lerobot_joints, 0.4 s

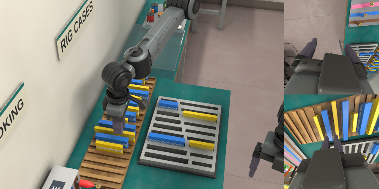R joints -8 -4 5 89 17 -80 52, 364 -276 88, 0 0 -100, -96 -27 0, 18. L joints 3 0 -5 99 -1 -102 6, 449 209 228, 0 0 -100, 0 -100 0, 94. Torso joints 685. Base. Camera 1081 187 953, -67 -36 -65, -48 88 1
{"right_j1.pos": -8.5, "right_j2.pos": -3.8, "right_j3.pos": 4.8, "right_j4.pos": 89.1, "right_j5.pos": 17.4, "right_j6.pos": -80.2, "right_j7.pos": 52.1, "right_grip.pos": 19, "left_j1.pos": 3.2, "left_j2.pos": -0.4, "left_j3.pos": -5.0, "left_j4.pos": 98.9, "left_j5.pos": -0.7, "left_j6.pos": -102.1, "left_j7.pos": 5.7, "left_grip.pos": 100, "t1.pos": 685.2, "forward.pos": 0.0, "left.pos": 0.0, "turn_left.pos": 0.0}

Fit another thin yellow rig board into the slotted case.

{"right_j1.pos": 0.2, "right_j2.pos": -3.6, "right_j3.pos": 7.9, "right_j4.pos": 77.2, "right_j5.pos": 15.6, "right_j6.pos": -76.5, "right_j7.pos": 51.5, "right_grip.pos": 19, "left_j1.pos": 3.2, "left_j2.pos": -0.4, "left_j3.pos": -5.0, "left_j4.pos": 98.9, "left_j5.pos": -0.7, "left_j6.pos": -102.1, "left_j7.pos": 5.7, "left_grip.pos": 100, "t1.pos": 685.2, "forward.pos": 0.2, "left.pos": -0.1, "turn_left.pos": 0.0}
